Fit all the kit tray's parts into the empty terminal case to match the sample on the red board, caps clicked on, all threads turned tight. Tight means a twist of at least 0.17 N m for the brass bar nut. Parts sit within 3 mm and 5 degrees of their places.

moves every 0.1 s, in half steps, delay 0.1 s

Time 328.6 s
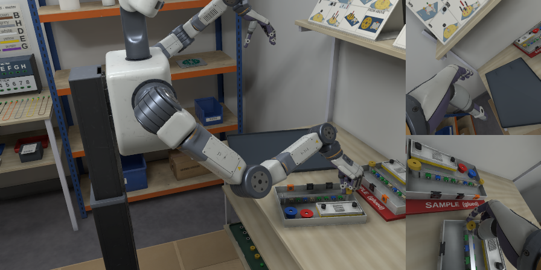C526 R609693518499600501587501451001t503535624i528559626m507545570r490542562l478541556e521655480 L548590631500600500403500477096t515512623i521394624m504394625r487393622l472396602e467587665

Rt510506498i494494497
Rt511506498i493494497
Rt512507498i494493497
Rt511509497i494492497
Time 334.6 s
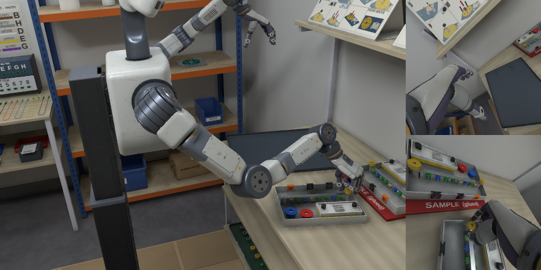C526 R609693518499600501587501451018t515524624i515570626m506543574r490541565l479539559e521655480 L549590631500600500403500477096t515512623i521394624m504394625r487393622l472396602e467587665

R500476500
R498460501
R481450512500496500500
R450454535500488500500
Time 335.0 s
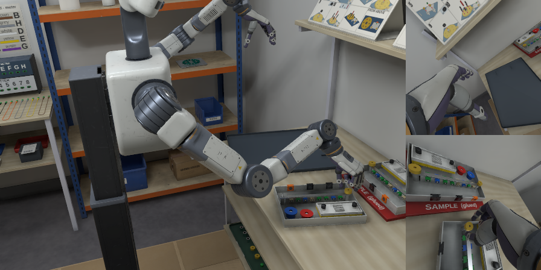C526 R609689518499600501587501451019t515523624i515571626m506544574r490540566l479539560e522654480 L549590631500600500403500477096t515512623i521394624m504394625r487393622l472396602e467587665

R418468557500478500500e476524491
R398484570500468500500
R388492574500462500500
R387500575499458503500
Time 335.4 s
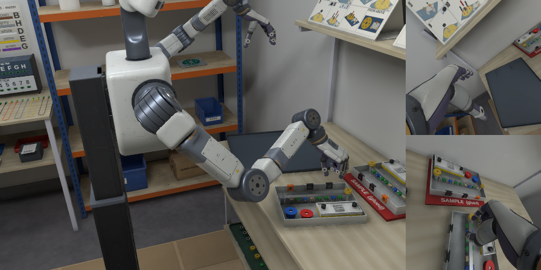C526 R596682528500600501593500463019t515523624i515571626m506544574r490540566l479539560e518658478 L549590631500600500403500477096t515512623i521394624m504394625r487393622l472396602e467587665

R385500578499456503500
R385502578500456500500
R385504578500458500500e468522503
R388512574501460502500
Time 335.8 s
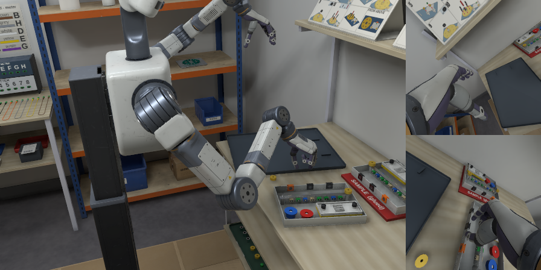C526 R574681543500600500600500491019t515523624i515571626m506544574r490540566l479539560e510665478 L549590631500600500403500477096t515512623i521394624m504394625r487393622l472396602e467587665

R400526567501464502500
R426548550501472502500
R456558530500482500500
R481556512500490500500
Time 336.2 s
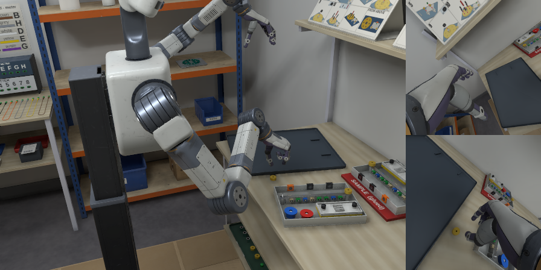C526 R554686556500600500599500515019t515523624i515571626m506544574r490540566l479539560e504669479 L548590631500600500403500477096t515512623i521394624m504394625r487393622l472396602e468587665

R497540503500494500500
R502520499
hold
hold
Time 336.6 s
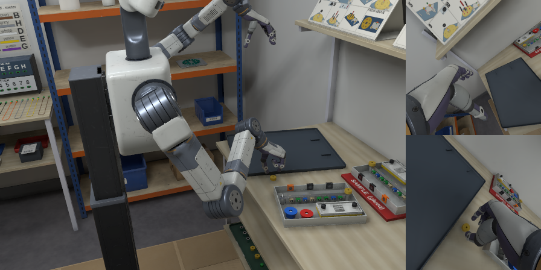C526 R552695558500600499598500520019t515523624i515571626m506544574r490540566l479539560e501670478 L549590631500600500403500477096t515512623i521394624m504394625r487393622l472396602e467587665

hold
R500512500
R502526499
R499534498
R500532500
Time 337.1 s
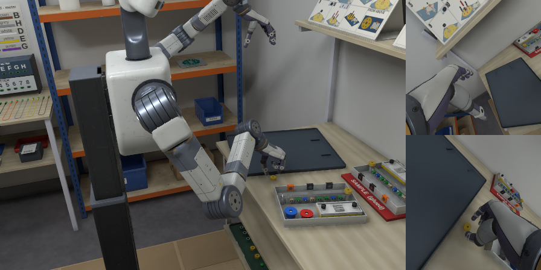C526 R552697558500600500598500520019t515523624i515571626m506544574r490540566l479539560e500671477 L549590631500600500403500477096t515512623i521394624m504394625r487393622l472396602e467587665

R500524500
R500514500
R500506500
hold
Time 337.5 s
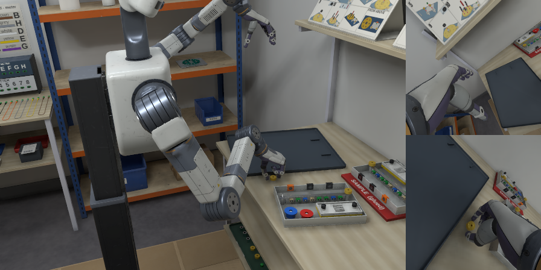C526 R552702558500600500598500520019t515523624i515571626m506544574r490540566l479539560e498672477 L549590631500600500403500477096t515512623i521394624m504394625r487393622l472396602e467587665

hold
R500500500
hold
Rt500505500i500495500
hold
Ri500494500
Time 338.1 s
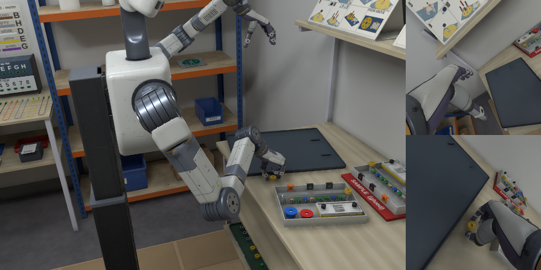C526 R552702558500600500598500520016t515525624i515569626m506543574r490540566l479539560e498672477 L549590631500600500403500477096t515512623i521394624m504394625r487393622l472396602e467587665

Rt500504500i500495500
Rt500503500i500496500
Rt500499500i500498499
Rt500503499i500494498m500500499l500500499
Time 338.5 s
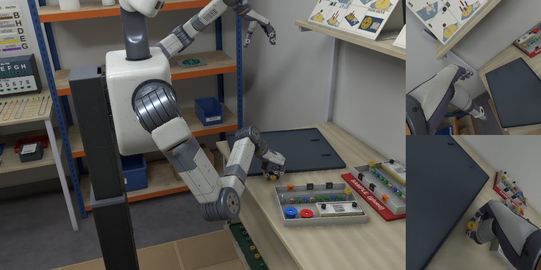C526 R552702558500600500598500520010t515529624i515565626m506543574r490540566l479539560e498672477 L549590631500600500403500477096t515512623i521394624m504394625r487393622l472396602e467587665

Rt500508498i501490497m500500497r500500497l500500498
Rt501512497i502490497l501500497
Rm500500497r500500497
R500488500t501512497i501490497m500500497r500500497l501501497
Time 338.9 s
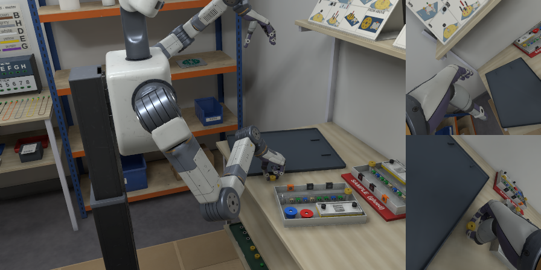C526 R552702558500600500598500520009t515529624i516562625m506544572r490540563l479539557e498672477 L549590631500600500403500477096t515512623i521394624m504394625r487393622l472396602e467587665

R500468500t501511497m500500497r500500497e515494500
R500440496503490501500m500500497l500500498
R502418488501474502500m500500497r500500497l500500498
R503416466500456500500
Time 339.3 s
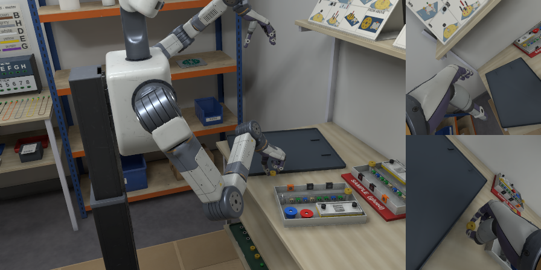C526 R552694557500600500597500524009t515529624i515562625m506544568r490540560l479539555e501671476 L549590631500600500403500477096t515512623i521394624m504394625r487393622l472396602e468588665

R505434435500444500500m500500497r500501497l500501498
R505458411500436500500
R505478400500434500500m500500497l500501498
R504492398500432500500
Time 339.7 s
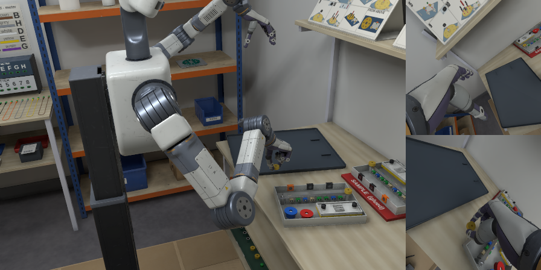C526 R553682542501600500577500563009t515529624i515562625m506544565r490541557l479540552e507663454 L549590631500600500403500477096t515512623i521394624m504394625r487393622l472396602e468588665

R503502396501434502500m500501498r499501499l500501499
R505508400501440502500
R504520404501448502500
R504530429501462502500r500501499
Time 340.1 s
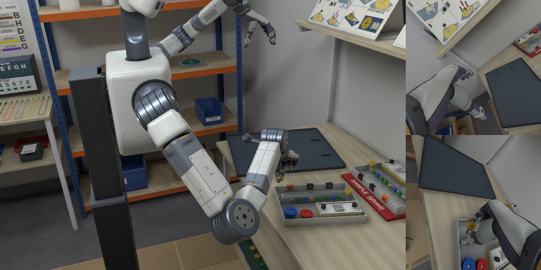C526 R553683525501600500549500587009t515529624i515562625m506545563r490542556l478541551e506654435 L549590631500600500403500477096t515512623i521394624m504394625r487393622l472396602e467588665

R502538460501478502500
R500532489501490502500
hold
R501506502
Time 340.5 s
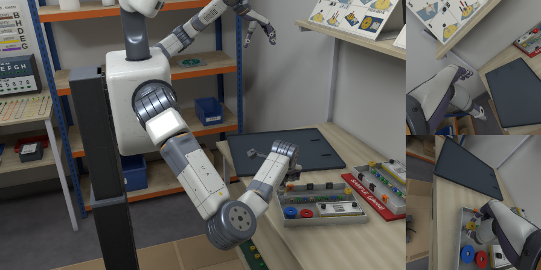C526 R553689518500600500536500593009t515529624i515562625m506545563r490543556l478541551e503649426 L549590631500600500403500477096t515512623i521394624m504394625r487393622l472396602e468588665

R500500500
hold
hold
R500500500
R500502500499500498500
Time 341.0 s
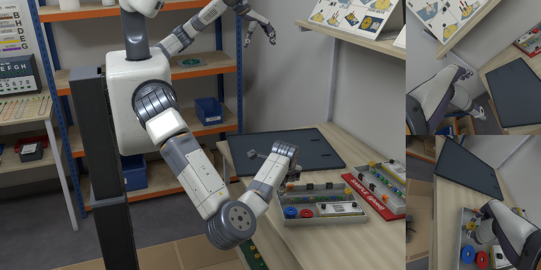C526 R553689518500600500536500593009t515529624i515562625m506545563r490543556l478541551e503649426 L549590631500600500403500477096t515512623i521394624m504394625r487393622l472396602e468588665

R501506502
R501508502499500498500
R501506502499500498500
R500506500
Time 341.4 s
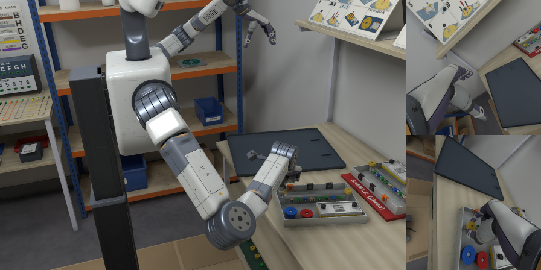C526 R553690518501600500536500593009t515529624i515562625m506545563r490543556l478541551e503650427 L549590631500600500403500477096t515512623i521394624m504394625r487393622l472396602e468588665

R500506500
R500506500
R500506500
R500508500
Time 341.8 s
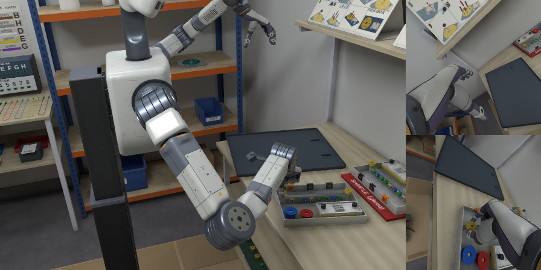C526 R554691518501600499536500593009t515529624i515562625m506545563r490543556l478541551e502650427 L549590631500600500403500477096t515512623i521394624m504394625r487393622l472396602e468588665

R500508500
hold
hold
hold
R500502500500528500500
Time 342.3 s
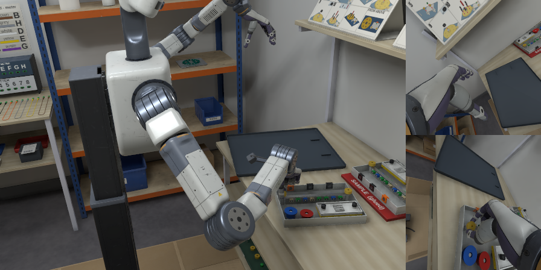C526 R554693518501600499536500593009t515529624i515563625m506545563r490543556l478541551e502650427 L549590631500600500403500477096t515512623i521394624m504394625r487393622l472396602e468588665

R500502500500558500500
R500502500500576500500
R502500499500578500500
R502502499500578500500
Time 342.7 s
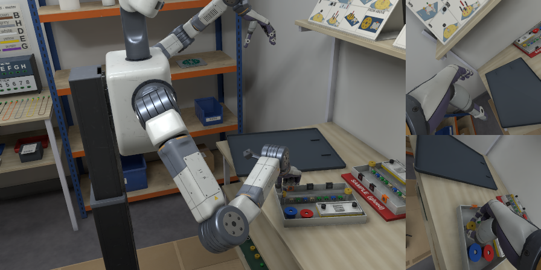C526 R554693518501600499562500578009t514530624i515563625m506545563r490543556l478541551e498655429 L548590631500600500403500477096t515512623i521394624m504394625r487393622l472396602e468588665

R502502499499578498500
R502500499497578499500
R502500499497578499500
R502500499498576501500
